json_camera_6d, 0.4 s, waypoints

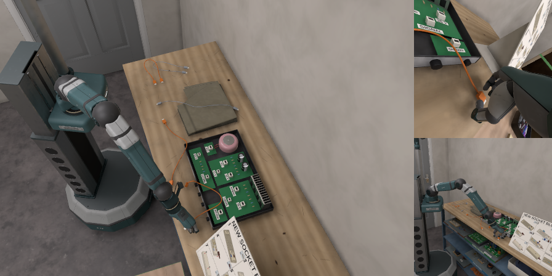R -82 377 1432, -2 57 82, 73 57 -38, 17, tips 17 25 106, 17 69 108, 6 44 74. Base. Camera 1410, 0 -55 -83
{"arm": {"position": [-0.082, 0.377, 1.432], "rotation": [0.685, -0.593, 0.424, 0.728, 0.573, -0.376], "gripper": 0.017, "thumb": [0.017, 0.025, 0.106], "index": [0.017, 0.069, 0.108], "middle": [0.006, 0.044, 0.074]}, "base": [0.000, 0.000, 0.000]}

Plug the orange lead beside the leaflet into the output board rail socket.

{"arm": {"position": [-0.083, 0.381, 1.438], "rotation": [0.686, -0.592, 0.422, 0.727, 0.570, -0.382], "gripper": 0.017, "thumb": [0.017, 0.025, 0.106], "index": [0.017, 0.069, 0.108], "middle": [0.006, 0.044, 0.074]}, "base": [0.000, 0.000, 0.000]}
